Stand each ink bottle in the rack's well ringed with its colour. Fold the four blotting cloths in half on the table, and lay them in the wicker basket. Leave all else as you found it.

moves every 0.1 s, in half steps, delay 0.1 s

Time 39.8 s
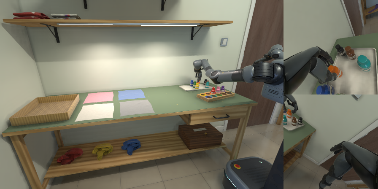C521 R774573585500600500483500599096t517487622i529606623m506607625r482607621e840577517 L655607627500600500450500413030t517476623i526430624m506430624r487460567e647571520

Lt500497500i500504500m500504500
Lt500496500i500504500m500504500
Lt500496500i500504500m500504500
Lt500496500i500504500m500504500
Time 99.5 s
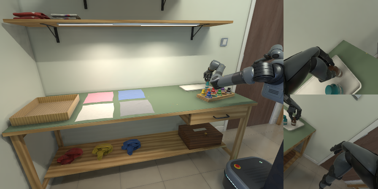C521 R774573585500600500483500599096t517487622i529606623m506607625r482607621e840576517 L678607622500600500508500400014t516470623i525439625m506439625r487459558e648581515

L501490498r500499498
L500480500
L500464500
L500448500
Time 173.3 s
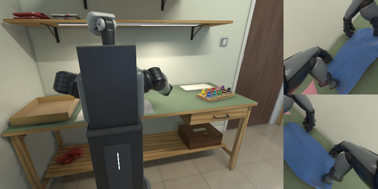C521 R490620595499600502466497594072t517499623i527587625m506588624r484588621e541584493 L446621588500600503485503401071t517500623i527413625m506412624r484412621e401571482

Rt500499500 Lt500504499
Rt500501500 Lt500501500
Rt500502500 Lt501498500
R500502500t500503500 Lt501497501
R500498500t500505500 L500500500t501496501
R500492500t500505500 L500492500t501495501
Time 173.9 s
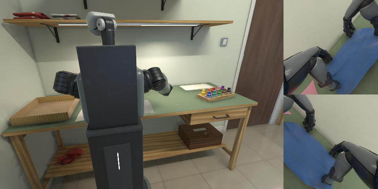C521 R490620595499600502466498594070t517501623i527587625m506588624r484588621e541584493 L446621588500600503485502401072t517501623i527412625m506412624r484412621e401571482

R501482498t500504501 L499482497t501494500
R502474496 L500476496t500496500
R500476496 L500480496
R501486498 L501486498
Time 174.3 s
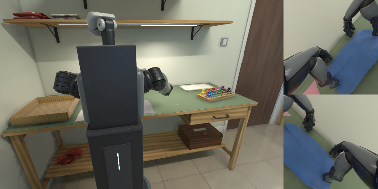C521 R490616595499600503466497594066t517505624i527587625m506588624r484588621e542583493 L446618588500600503485503401067t517495623i527412625m506412624r484412621e399570482

hold
R500498500
hold
hold
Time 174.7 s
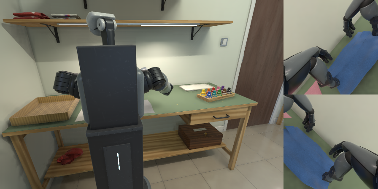C521 R490615595499600503466497594066t517505624i527587625m506588624r484588621e542583493 L446617588500600503485503401066t517495623i527412625m506412624r484412621e399570482

R501498498500502500500t500503500i500496500m500496500r500495500 L500496496t499495500i500504500m500504500r500503500
R502496494t500508500i499491500m500490500r501490500 L501494492500498500500t499489500i499509500m500510500r501509500
R503492488498504499500t500511500i499488500m500488500r501488500 L501492487498496499500t500487500i499512500m500512500r501511500
R504488480498506499500t500511500i499488500m500488500r501488500 L502488479498496499500t500489500i499512500m500512500r501512500
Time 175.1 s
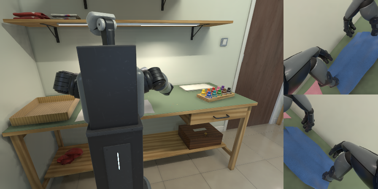C521 R491614594499600502467497594054t517510624i527581625m506581625r484581621e543583492 L446616587500600503486503401053t516488623i527419625m506419625r484418621e397570482

R505486472496508498500t500510500i499489500m500489500r501489500 L504484471497496501500t500490500i499511500m500511500r501512500
R505482467496508498500t500510500i499494500m500495500r500496500 L506482466497494501500t500492500i499505500m500505500r501506500
R507484462498508499500t500499500i500499500m500499500r500497500 L507484457t500498500i500504500m500504500r500504499
R508492456498506499500t501507498i500494498m500497499 L507490453496496500500t500498500
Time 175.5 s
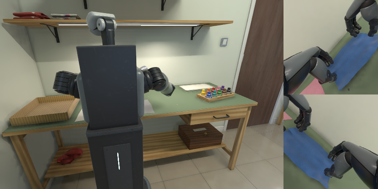C521 R492611588500600501473499596030t517523624i526569625m506570625r485570621e547585490 L447612580500600501490501400029t517476624i526430625m506430625r485430621e392572480

R506500455t500502500i500499500m500498500 L506496455t501495499i500505499m500503499
R507506462t500508499i500496500 L506506459t500499500i500501500m500501500r500501500
R505514474t501517496i499491498m500496499 L505514472i500499500
R502518486t500499500i500501500m500500501 L504520484t500501500
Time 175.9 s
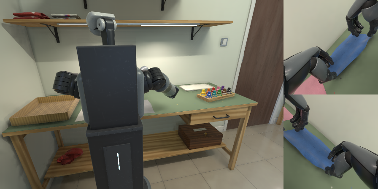C521 R494611579501600500474500597022t517528623i525565624m506568624r485569621e552587485 L449612571500600500492500400024t517474623i525433625m506433624r485432621e387576477

R500516496m500501500 L500518494m500499500
R500512500t499491502 L500512500
L500504500
hold
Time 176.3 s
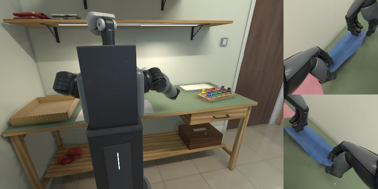C521 R494614578501600500474500597025t517526623i525567624m506568624r485569621e552588484 L449616570500600500492500400026t517474623i525432625m506432624r486432621e387577477

hold
hold
R500504500 L499504502
R500510500 L498512504
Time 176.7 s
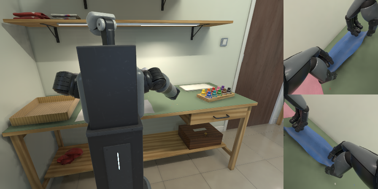C521 R494614578501600500474500597026t517525623i525568624m506568624r485569621e552588484 L449616570500600500492500400026t517474623i525432625m506432624r486432621e387577477

R500516500 L500518504
R500520500 L501520503
R500520500 L500518500
R500518500 L498518499
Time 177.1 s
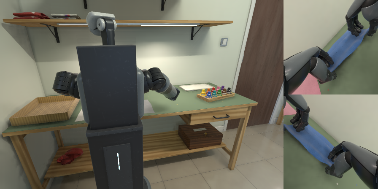C521 R494618578501600500474500597026t517525623i525568624m506568624r485569621e552590483 L449620570500600500491500400026t517474623i525432625m506432624r486432621e388578476

R498516499 L498514499
R498512499 L500510500
R501510498 L500508500
R500510500
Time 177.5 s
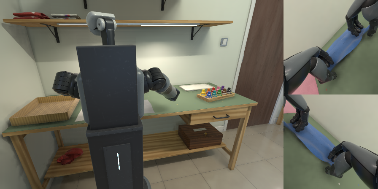C521 R494620578500600501474499597026t517526623i525567624m506568624r485569621e552590483 L449621570500600500492500400026t517474623i525432624m506432624r486432621e388579476

Ri500501500
Ri500501501m500500501 Lm500500501
hold
Ri500502501
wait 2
Rt500505500i500495500m500495500r500496500 Lt500496500i500504500m500505500r500504500
R500508500 L500506500
Rt500505500i499494500m500495500r500496500 Li500505500m500505500r500504500
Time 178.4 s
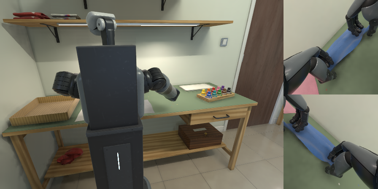C521 R494619578500600501474499597019t517529623i525565625m506564625r486566621e552590483 L449621570500600501491500400020t517472623i525434625m506435624r486435621e388579476

R501508498t500504500i499493500m500495500r500496500 Lt500497500i500505500m500505500r500504500
Rt500504500i499493499m500495500r500496500 Li500505500m500505500r500504500
R501506498t500504500i500499499m500494500r500496500 L499504497t500497500i499505500m500505500r500504500
R501506498t500504500m500494500r500496500 Li499506500m500505500r500504500
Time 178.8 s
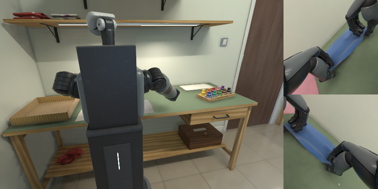C521 R494620578500600501474499597009t517534624i525560625m506558625r486561621e552590483 L449621570500600500491500400012t517469623i525439625m506441624r486440621e388579476

Rt500504500m500494500r500496500 Lt500497500i499506499m500505500r500504500
Rt500504500m500495500r500496500 Lt500497500i499507499m500505500r500504500
Rt500504500m500494500r500496500 Lt500497501i499506500m500505500r500504500
Rt500504500m500494499r500496500 Lt500497500i500505500m500505500r500505500
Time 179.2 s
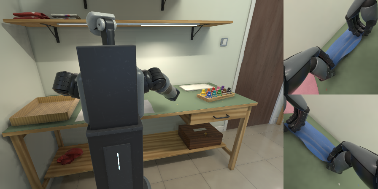C521 R494619578500600501474500597002t517538624i525561624m506553625r487556621e552590483 L449621570500600500491500400003t517466624i524446625m506446625r487444621e388579476

Rt500505500m500499499r500496500 L500506500t500495500i499506499m500505500r500505500
Rt500506500r500495500 Lt500494500m500506500r500505500
Rt500507499m500500499r500495500 Lt500493500i500505499m500501500r500505500
Rt501507498i500498500m500496499r500498500 L499506497t500492498m500503499
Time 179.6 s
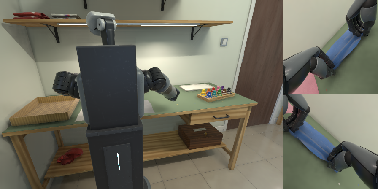C521 R494619578501600500474500597000t517541625i525561624m506554625r487551621e552590483 L449621570500600500491500400000t517465625i524448625m506449626r487451621e388579476

Rt502516494i499492498m500492498 Lt501481493i499512495m500507496
Rt503525489i499487496m500490496 Lt503472488i499517492m500510495
Rt504528487i499486495m500489495 Lt504470487i498518492m500511495
Rr500499500
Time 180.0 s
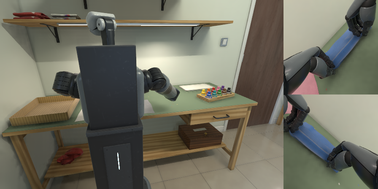C521 R494619578501600500474500597000t517542624i525559624m506553626r487550621e552590483 L449621570500600500491500400000t517463624i524448625m506450625r487453621e388579476

hold
hold
R501502503 L499500502
R501494503 L499492502
R499480502 L499478502
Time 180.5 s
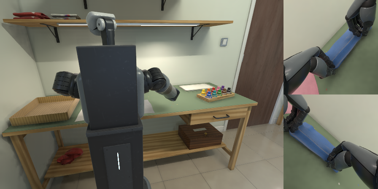C521 R494619578501600500474500597000t517542624i525559624m506553626r487549621e552590483 L449620570500600500491500400000t517463624i524449625m506451625r487453621e388579476

R499464502 L499464502
R498450504 L499450502t504471487
R498442506 L500442504
R497438507 L501438509
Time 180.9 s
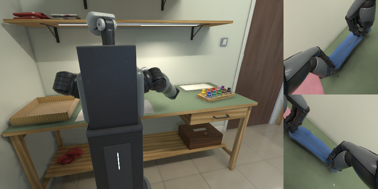C521 R493609579500600500474500597000t517542624i525559624m506553626r487549621e551587486 L449611571500600500492500400000t516463624i524449625m506451625r487453621e388575478

R498438510 L498438510
R499438513 L498438510
R499438513 L499438513
R498438514 L499440513
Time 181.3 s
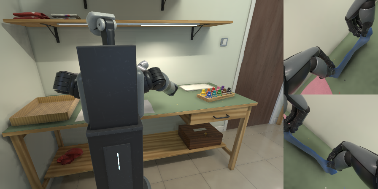C521 R493596581500600500474500597000t517542624i525559624m506553626r487549621e549581490 L449597574500600500492500400000t516463624i524449625m506451625r487453621e390569481

R498442514 L497442512
R497450512 L498448510
R499460508 L499458508e504474506
R500470504 L498472506e500478504
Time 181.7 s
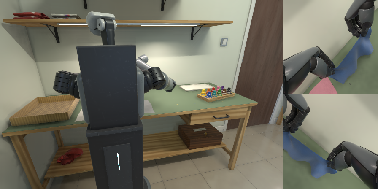C521 R492585584500600500474500597000t517542624i525559624m506553626r487549621e547576495 L448586576500600500492500400000t516462624i524449625m506451625r487452621e392563483

R501482503 L498484504
L499494502
L500498500
R500500500
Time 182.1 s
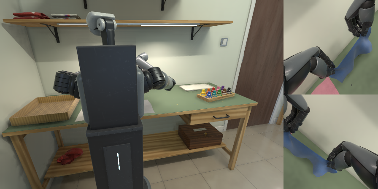C521 R492583584500600500474500597000t517542624i525559624m506553626r487549621e546575495 L448584576500600499492499400000t516462624i524449625m506451625r487452621e392561483

hold
hold
R500500500
hold
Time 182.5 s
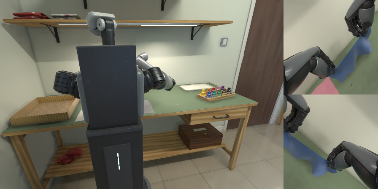C521 R492583584500600500474500597000t517542624i525559624m506553626r487549621e546575495 L448584576500600500492500400000t516462624i524449625m506451625r487452621e392561483

hold
hold
hold
hold
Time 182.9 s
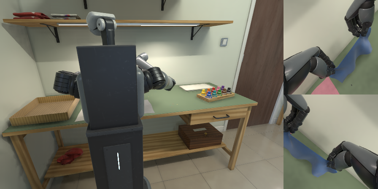C521 R492583584500600500474500597000t517542624i525559624m506553626r487549621e546575495 L448584576500600500492500400000t516462624i524449625m506451625r487452621e392561483

hold
hold
hold
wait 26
R500500504 L498500504
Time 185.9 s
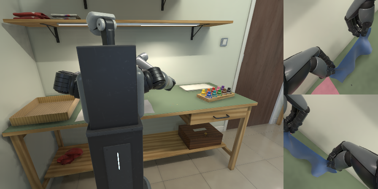C521 R492583584500600500474500597000t517543624i525559624m506553626r487549621e546575495 L448584576500600500492500400000t516462624i524449625m506451625r487452621e392561483

R499502508 L499502508
R496506516 L497506516
R495510522 L496510524502502501500
R495514533 L495514533
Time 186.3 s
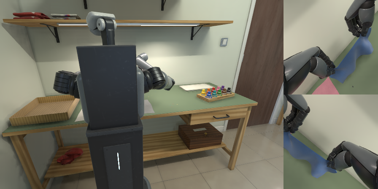C521 R492584587500600500474500597000t517543624i525559624m506553626r487549621e544574497 L448585580500600500491500400000t516462624i524449625m506451625r487452621e394560484

R493516538 L495518537
R494524534 L494526534501500498500
R496530524502500501500 L496532524
R500534500504500502500 L499534502503500499500
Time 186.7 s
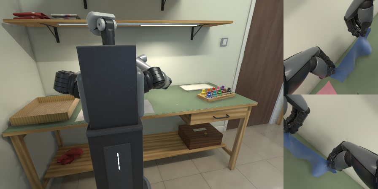C521 R490589595500600500474501597000t517543624i525558624m506553626r487549621e540573499 L446591587500600500491500400000t516462624i524449625m506451625r487453621e399559485

R504532476 L503530477504500500500
R506524459506500502500 L506524461506500500500
R507514453507500503500 L507516453509500499500
R509514452508500501500e544528462 L506514450509500499500
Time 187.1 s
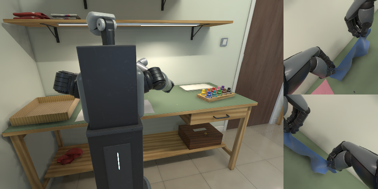C521 R491595588499600504474496597000t517543624i525558624m506553626r487549621e546580493 L448596580500600505491505401000t516462624i524449625m506451625r487453621e392567482

R509516454508500501500e544524462 L505516452509500499500e457530479
R507518453509500504500 L506518455509500499500
R507518453511500505500 L506520455510500498500
R509522454512500503500 L507524453512500498500
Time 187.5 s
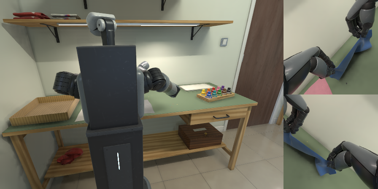C521 R493598578496599512475488596000t517543624i525558624m506553626r487549621e555586484 L449600570501599512491512401000t516462624i524449625m506451625r487453621e383575477

R508524456512500503500 L506524455513500499500
R507526457512500503500 L505526457513500499500
R507528457512500503500 L505528458512500498500
R506530459512500503500 L506530461512500498500
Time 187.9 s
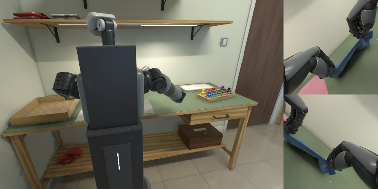C521 R495604569494598521475478594000t517543624i525558624m506553626r487549621e562592473 L451605561502597522491523403000t516462624i524449625m506451625r487453621e378582470

R507532462512500503500 L506532461513500499500
R507532462511500505500 L506534461512500498500
R506532461511500505500 L505534463511500500500e484524471
R506530461510500502500t503526488 L505532463511500500500
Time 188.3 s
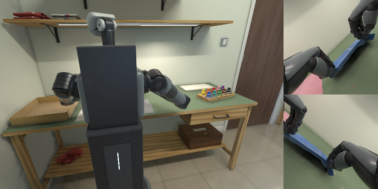C521 R496611561492595530476469592000t517543624i525558624m506553626r487549621e566597460 L452612553503595531491531405000t516462624i524449625m506451625r487453621e375589464

R507528464510500502500 L504528465509500499500
R504524469508500501500 L504524469507500499500
R504520476506500502500 L504520476504500500500
R503514484 L503514484503500499500
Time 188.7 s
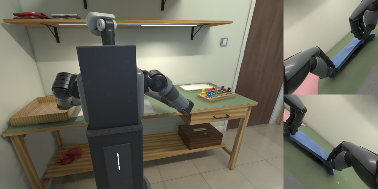C521 R498616554490593536477463590000t517544624i525558624m506553626r487549621e567601450 L454617547503593537491538408000t516462624i524449625m506451625r487453621e373594459

R502508490 L500510489503500499500
R498502495501500498500
R496496498500500500500 L497498497500500500500 B500500500
R496494498500500500500
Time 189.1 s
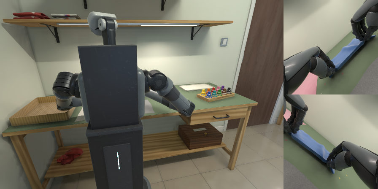C521 R498617553490593536477463590000t517544624i525558624m506553626r487549621e567601448 L454617547503592539491539408000t516462624i524449625m506451625r487453621e373594458

hold
hold
hold
L498500499500500500500
Le496490505
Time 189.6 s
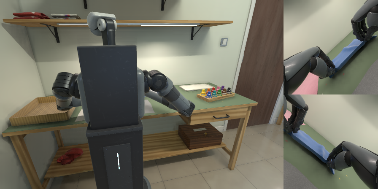C521 R498617553490593536477463590000t517544624i525558624m506553626r487549621e567601448 L454616547503592539491539409000t516462624i524449625m506451625r487453621e373594458

Le492482509
Le489478511
hold
hold
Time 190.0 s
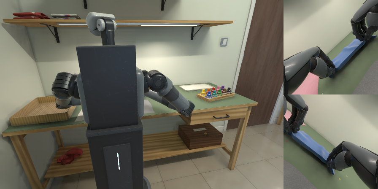C521 R498617553490593536477463590000t517544623i525558624m506553626r487549621e567601449 L454617547503592539491539409000t516462624i524449625m506451625r487453621e371591460

hold
hold
R500502500 L500500500
hold
hold
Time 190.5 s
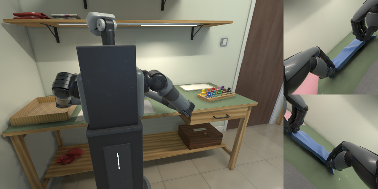C521 R498617553490593536477463590000t517544623i525558624m506553626r487549621e567601448 L454616547503592539491539409000t516462624i524449625m506451625r487453621e371591460

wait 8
R501498498t503525488i499488495 Lt504472488m500508495
R501496498t502513494i500496498m500498497r499508501 L500498500t502484493i499508497m500499498r499492501
R501494498t500489500i501510501m500513500r498518501 L500496500t501506499i501488501m500482500r498480502
R500492500t500472501i502519501m500523500r498526500 L500492500t501522500i502475500m500469502r497470501
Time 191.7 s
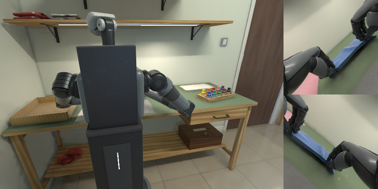C521 R498616553490593536477463590005t517540623i525564624m506560625r486562622e568601448 L454616547503592539491539409005t517463623i524444626m506440625r486439623e372590460

R500490500t499469501i502520501m500520499r498518499 L498492499t500526501i502475500m500476500r498480499
R498490499t500480500i501511500m500514499r499510499 L500492500t500518501i502482499m500487499r499491498
Rt500493499r499506500 L501494498t500507500i501493499r500495499
hold
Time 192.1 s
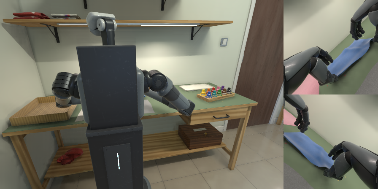C521 R498614553490593536477463590047t517515624i526579625m506578625r485577621e568601449 L454614547503592539491540409048t517485624i526421625m506421625r485423621e371590461

hold
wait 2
R500492500e502492501 L500494500e500492500
R500478500e502478501 L500480500e500478500
R500464500e500464500 L500464500e500464500
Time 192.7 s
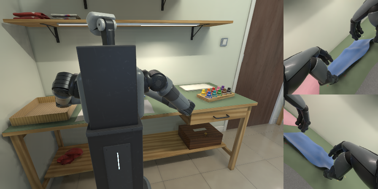C521 R498613553490593536477463590048t517515623i526579625m506579625r485579621e568598449 L454613547503592539491539409048t517486624i526421625m506421625r485421621e371588461

R501452498e500456500 L500452500e499456502
R501448498e501454503 L500446500e499454502
R500450500e501456503 L500450500e499456502
R500456500e499458502 L500456500e500458500
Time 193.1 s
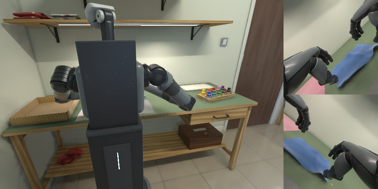C521 R498603553490593536477463590048t517515623i526579625m506579625r485579621e568589450 L454603547503592539491539409048t517486624i526421625m506421625r485421621e371578461

R500460500e500458500 L500460500e500458500
R500458500e500458500 L500458500e500458500
R500458500e500458500 L500458500e500458500
R500458500e500458500 L500458500e500458500
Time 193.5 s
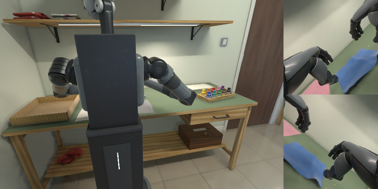C521 R498593553490593536477463590048t517515623i526579625m506579625r485579621e568580450 L454593547503592539491539409048t517486624i526421625m506421625r485421621e371569461

R500460500e500458500 L500460500e500460500
R500462500e499460497 L500462500e499460497
R500472500e498464495 L498472499e500464496
Le499480497
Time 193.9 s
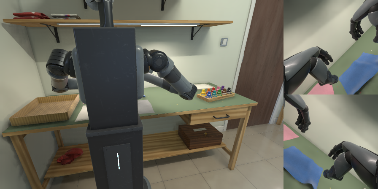C521 R498585553490593536477463590048t517515623i526579625m506579625r485579621e568571449 L454585547503592539491540409048t517486624i526421625m506421625r485421621e371560461

hold
hold
hold
hold
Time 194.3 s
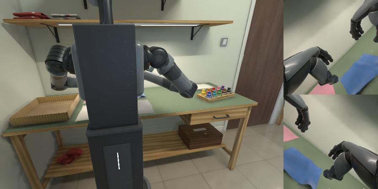C521 R498584553490593536477463590048t517515623i526579625m506579625r485579621e568571449 L454585547503592539491539409048t517486624i526421625m506421625r485421621e371560461

R496498500t500503500i500497500m500497500r500498500 L496500500t500495500i500502500m500503500r500502500
R488502502498500499500t500506500i500495500m500495500r500495500 L488502502498500499500t500494500i500505500m500505500r500505500
R477506503496498498500i500495500m500495500 L477506503496498500500m500505500
R465508505496498498500i500498500m500499500r500496500 L465508505496498500500i500501500m500501500r500504500
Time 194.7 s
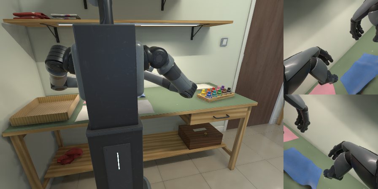C521 R496585553490593535476464590040t517518623i526575625m506576625r485576621e566571451 L452585547503592538491539408040t517481624i526424625m506425625r485424621e370560460

R452510506494496498500t501511498i500494499m500497499 L452512506494496500500t500489498i500505499m500503499
R440512507493496497500t500501500i500498500m500499500 L439514507492496499500t500496499i500502499m500502499
R428516511491496496500t500507499i500494499m500496499 L427518508489496500500t500502500i500501500m500501500e462480477
R421518512489494495500t499495501i500502500m500500501 L419520511487494499500e460476477
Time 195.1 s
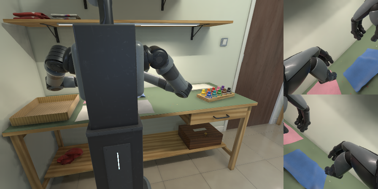C521 R485587554491595530474469591031t517525623i526571625m506573624r485573621e559574460 L441588548502594533494534406031t517475623i526428624m506427624r485426621e363558455

R417520512489494495500m500501500 L417520512487494499500e462478477
R417522512488494497500 L415522512487496501500e463480475
R417520512488494497500 L413522511488494502500e466476477
R414518514491494496500 L413522511487494501500
